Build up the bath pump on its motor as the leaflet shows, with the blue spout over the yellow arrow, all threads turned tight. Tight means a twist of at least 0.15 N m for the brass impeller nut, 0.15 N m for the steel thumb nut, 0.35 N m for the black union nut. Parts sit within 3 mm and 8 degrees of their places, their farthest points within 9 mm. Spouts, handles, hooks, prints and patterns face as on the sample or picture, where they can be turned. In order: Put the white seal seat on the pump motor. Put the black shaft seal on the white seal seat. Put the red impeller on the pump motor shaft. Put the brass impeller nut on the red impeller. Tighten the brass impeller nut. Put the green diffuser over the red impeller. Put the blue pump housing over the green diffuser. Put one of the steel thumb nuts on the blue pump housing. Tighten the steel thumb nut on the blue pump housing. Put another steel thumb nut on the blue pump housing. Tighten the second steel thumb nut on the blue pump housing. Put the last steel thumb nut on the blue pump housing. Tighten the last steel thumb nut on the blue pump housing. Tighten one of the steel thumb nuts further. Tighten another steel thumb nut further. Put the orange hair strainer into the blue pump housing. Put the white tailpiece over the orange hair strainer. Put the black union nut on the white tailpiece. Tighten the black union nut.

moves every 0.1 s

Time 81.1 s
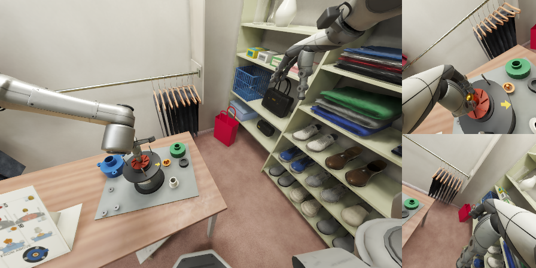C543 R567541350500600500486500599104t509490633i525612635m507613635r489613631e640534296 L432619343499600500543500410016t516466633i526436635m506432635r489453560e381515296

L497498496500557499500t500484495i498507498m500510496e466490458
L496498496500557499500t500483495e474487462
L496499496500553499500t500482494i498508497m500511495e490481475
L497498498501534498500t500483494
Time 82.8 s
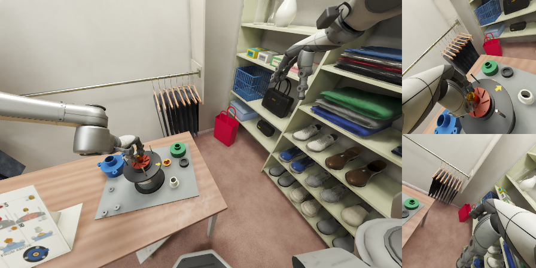C543 R567541351500600500486500599104t509490633i525612635m507613635r489613631e640534296 L432619342501600499502499400021t516467634i526431636m507429636r489453560e372513284

L501499499501446501500t499505500i499493499m500495499r500501506e531510541
L501500499500445501500i499493499m500498500
L501499500500445501500t500502500i500498500r500501506
L501499499500445500500r500502505e534514534
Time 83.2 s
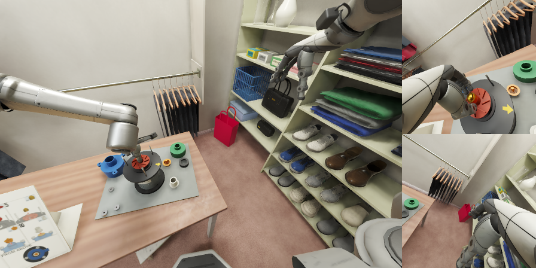C543 R567542351500600500486500599104t509490633i525612635m507613635r489613631e640534296 L432618342501600500571500430032t515472634i525424635m507425636r489455567e384518300

L500500498500446500500r500502504
L500500499500445500500i500501500
L499500499499445500500r500500501
L499500499499445500500
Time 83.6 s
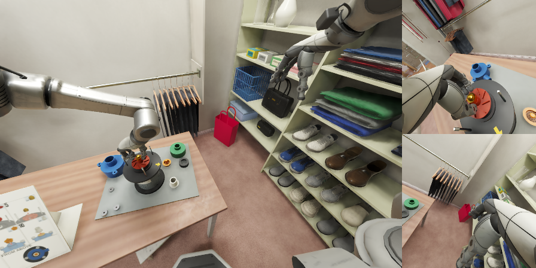C543 R567542350500600500486500599104t509490633i525612635m507613635r489613631e640534296 L432618342500600501600500501032t515473634i525425635m507425636r489457571e393525309

L499500499499446500500e509519510
L499500499500446500500
L499499499500446500500
L499499499500446500500
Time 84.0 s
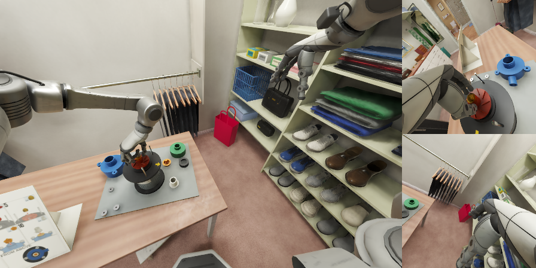C543 R567541350500600500486500599104t509490633i525612635m507613635r489613631e640534296 L432618342500600500571500571032t515473634i525425635m507425636r489456571e394533311

L498500499500447499500
L498501499501447499500
L498500499501446499500
L498500498500446499500e475509482
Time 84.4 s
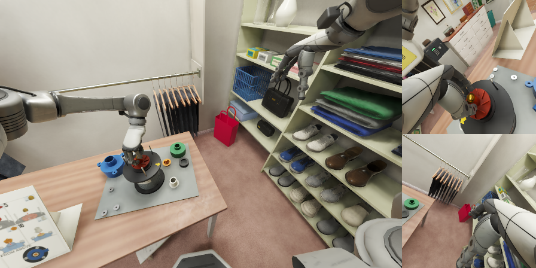C543 R567541350500600500486500599104t509490633i525612635m507613635r489613631e640534296 L432618342499600500502500600032t515473634i525425635m507425636r489456571e387540307

L498499498500445499500
L498499498501446499500
L499499498501446499500
L499500498501446499500
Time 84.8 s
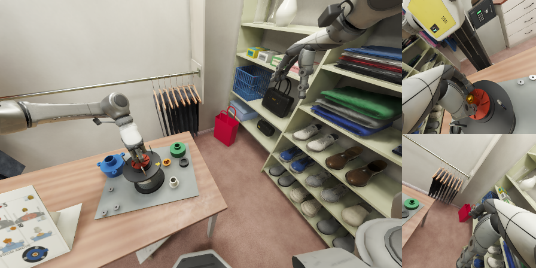C543 R567541350500600500486500599104t509490633i525612635m507613635r489613631e640534296 L432618342499600500431500573032t515473634i525425635m507425636r489456571e374541296

L499500498501445499500
L499499498501446499500
L500499498501446499500
L500499498502446500500e481481466
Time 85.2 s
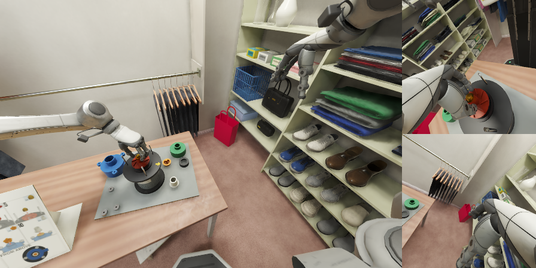C543 R567541350500600500486500599104t509490633i525612635m507613635r489613631e640534296 L432618342499600499400499503032t515473634i525425635m507425636r489456571e363538281

L501499498502449500500
L501498498502467499500
hold
L500499499501498499500
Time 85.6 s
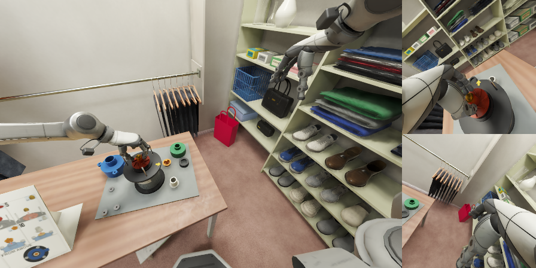C543 R567541351500600500486500599104t509490633i525612635m507613635r489613631e640534297 L432618342500600499410500456032t515473634i525425635m507425636r489456571e359532274

hold
Li500501500m500503499
L500499498501502500500t501496500i500504500m500506499
L500499498501504501500t501493501i500508501
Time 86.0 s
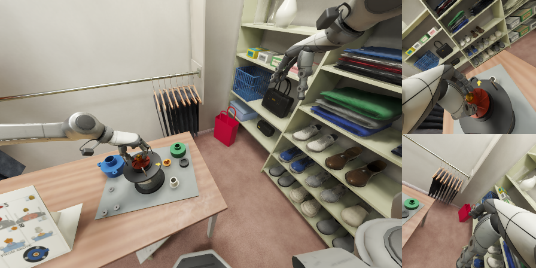C543 R567541351500600500486500599104t509490633i525612635m507613635r489613631e640534296 L432618342501600500410501457029t515472634i525427635m507428635r489456571e359532273

L500499499500506501500t501491500i500509500m500505500
L500499499500511500500t500498499i500500499m499502499
L499500499500525500500t501487495i499504497m499508497r500500498
L499500499500540500500t502475489i498510495m499513494r500500497
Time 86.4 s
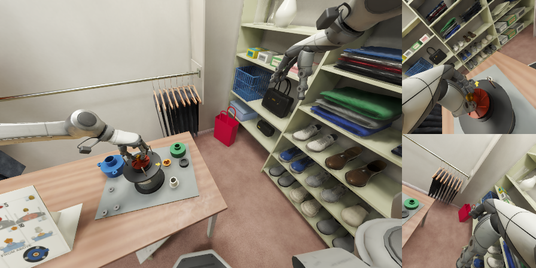C543 R567542351500600500486500599104t509490633i525612635m507613635r489613631e640534296 L432618342500600500405500468020t516467634i525432635m507430635r489456571e359535275

L499500499500548500500t503471487i498513495m499516493r500500497
L500499499500548500500t503470486i498514495m500518492r500500497
L501499499500542500500t503467483i498516494m500520490r500500497
L501499498500535501500t503468484r500500497e522502529
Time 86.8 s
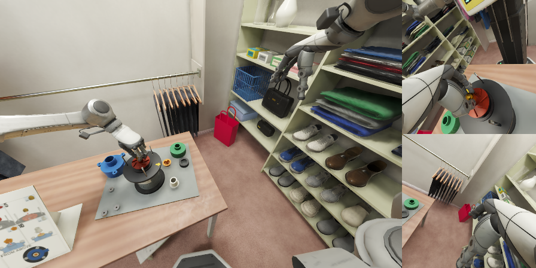C543 R567542350500600500486500599104t509490633i525612635m507613635r489613631e640534296 L431619342501600500408501538014t517463632i525434634m507431634r489456567e366542287

L501499498500526501500t504464482i497518494m499523490r500500497
L500499497500518501500t504463482r500499497
L500499497500512501500t504463481i497517494m498522490r500499497
L500499498500509501500t504462481r500499497
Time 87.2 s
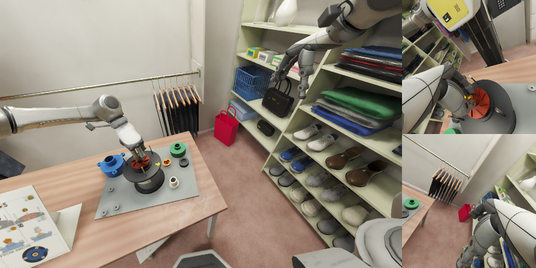C543 R567541350500600500486500599104t509490633i525612635m507613635r489613631e640534296 L431618342501600501423500564014t516464633i525435634m507432635r489455563e371541293

Lt504462480r500499498
Lt504462480
Lt504462481r499498499
Lt504462481
L501499498500503501500t504462481
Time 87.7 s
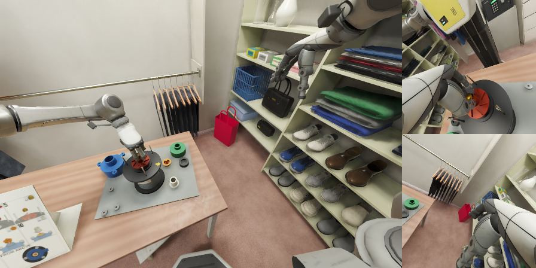C543 R567541350500600500486500599104t509490633i525612635m507613635r489613631e640534296 L431618342501600500426500567013t516463633i525435634m504433635r489454560e372541294

L501499498500522501500t504462481
L501499499500542500500t503462481
L501499499500554500500t503462480
L501499499501555501500t503462481
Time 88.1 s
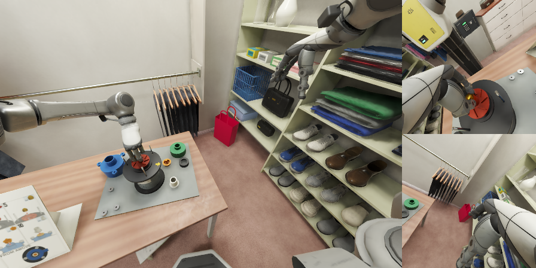C543 R567541350500600500486500599104t509490633i525612635m507613635r489613631e640534296 L431618342501600500467501594013t516464633i525436634m504433635r488453560e381541302

L501499498501547502500t503462481
L501499497500537501500t503462481e523490516
L501499497500526501500t503462480
L500499497500518501500t503462480
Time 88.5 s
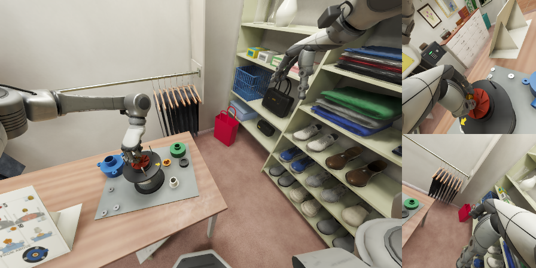C543 R567541350500600500486500599104t509490633i525612635m507613635r489613631e640534295 L432618343501600500521500598013t516464633i525436634m504434635r488453560e389538308

L500499497501513501500t502462480
L500499497501509501500t502462480
Lt502462480
L500499497500502500500t502462480
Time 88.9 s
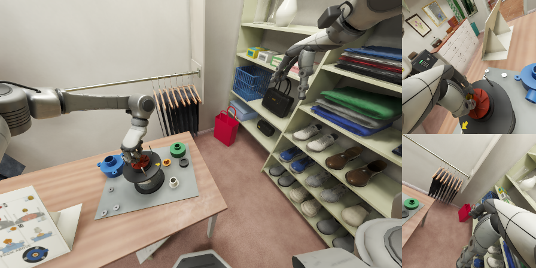C543 R567541350500600500486500599104t509490633i525612635m507613635r489613631e640534296 L432618343500600500534500594013t516464633i525436634m504434635r488453560e391537309

Lt502462481
Lt502462481
Lt501462481
L500499497501503500500t501462481
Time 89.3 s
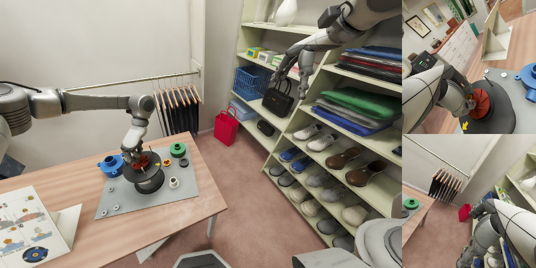C543 R567541350500600500486500599104t509490633i525612635m507613635r489613631e640534295 L432618343500600499535501594013t516464633i525436634m504434635r488453560e391537309

L501499497501509500500t501462481
L501499497501524500500t501462481
L501499497501538500500t501462481
L501499496501549500500t500462481
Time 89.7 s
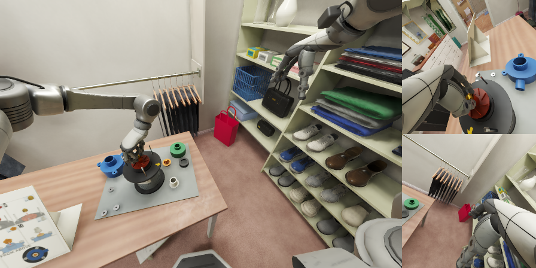C543 R567541350500600500486500599104t509490633i525612635m507613635r489613631e640534295 L432618343501600500568500573013t516464633i525435634m504434635r488453560e393534310

L501499496501553501500t500462481
L501499496500547501500t500462481
L500499496500537500500t500462481
L499499496500526500500t500463481
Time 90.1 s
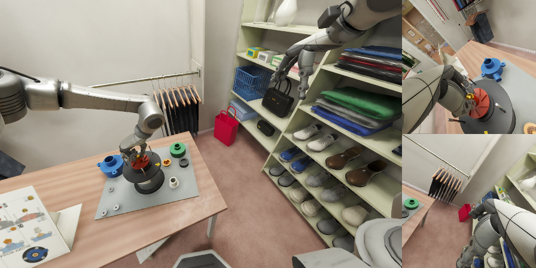C543 R567541350500600500486500599104t509490633i525612635m507613635r489613631e640534296 L432618343500600500598500521013t516464633i525435634m504434635r488453560e394528310

L499499496501519500500t500463481
L499499496501513500500t499463481e499493498
L499499496501509499500t499463481e499494498
Lt499463481i498517493
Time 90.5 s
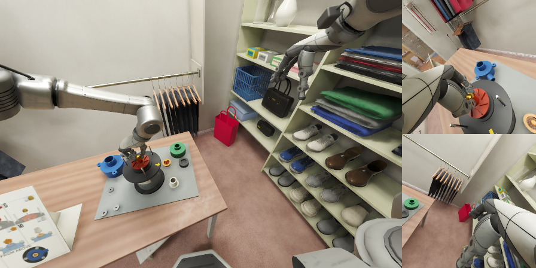C543 R567541350500600500486500599104t509490633i525612635m507613635r489613631e640534296 L432618343500600500600500505013t516463633i525435634m504434635r488453560e394526309

L499499497500502500500t499463481
Lt499463481
Lt499463481
L498499497t498464482
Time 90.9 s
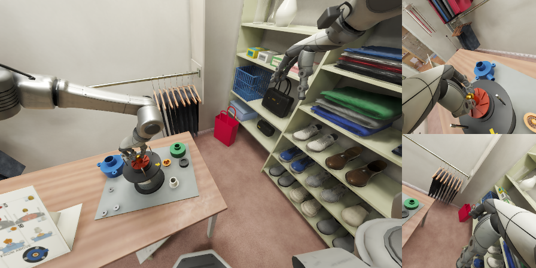C543 R567541350500600500486500599104t509490633i525612635m507613635r489613631e640534296 L432618343499600499600501503012t516463632i526436634m504434635r488453560e394526309

L498499497501504499500t498464482i496516493
L498499496501510499500t498464482
L498499496501524499500t498465482
L498499496500538500500t498464482i497517493
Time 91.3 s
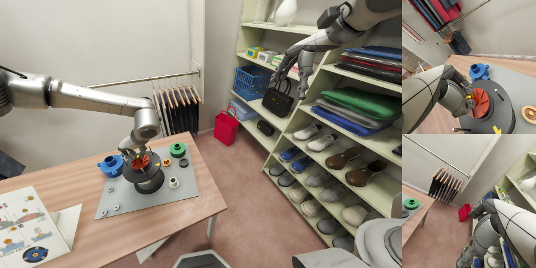C543 R567542350500600500486500599104t509490633i525612635m507613635r489613631e640534295 L432618342500600500598500480013t516463632i525435634m503434635r488453560e392524308

L498499496500549500500t498463481i498518492m502520489
L498499496501552500500t498463481e475483476
L498499496501547499500t497463481
L498499497500538499500t497463481
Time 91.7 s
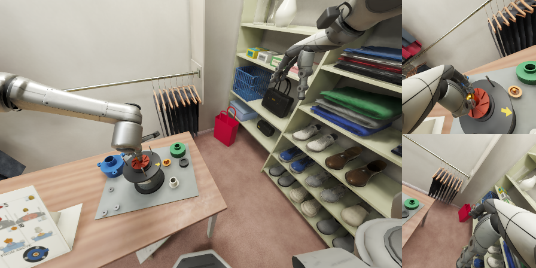C543 R567541350500600500486500599104t509490633i525612635m507613635r489613631e640534296 L432619343499600500564500423013t516463632i526436634m505433635r488453560e384518300

L498499497500527499500t497463481i496517493
L498499497501519499500t497463481
L498499498501513499500t497463481
L498499498500509499500t497463481
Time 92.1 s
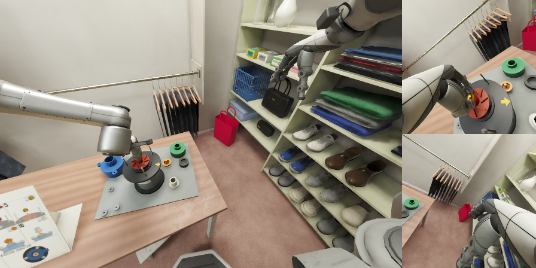C543 R567542351500600500486500599104t509490633i525612635m507613635r489613631e640534296 L432619342499600500543501410013t516463632i525435634m504433635r488453560e378517294

Lt497463481
Lt497463481
Lt497463481
Lt496463481
L498499498500501499500t496463481
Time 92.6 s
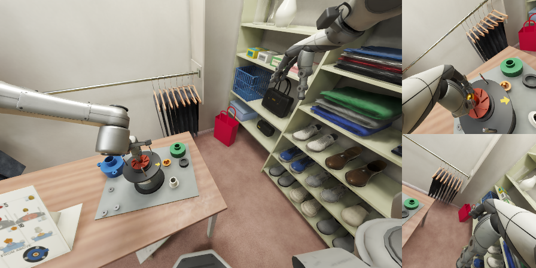C543 R567542351500600500486500599104t509490633i525612635m507613635r489613631e640534296 L432619342499600500541500409013t516463632i525435634m504433635r488453560e377517293

L498499497500505499500t496463481
L498499497500509499500t496463481
L498499497500518499500t496463481i497518492
L498499497500527499500t496463481e485494480
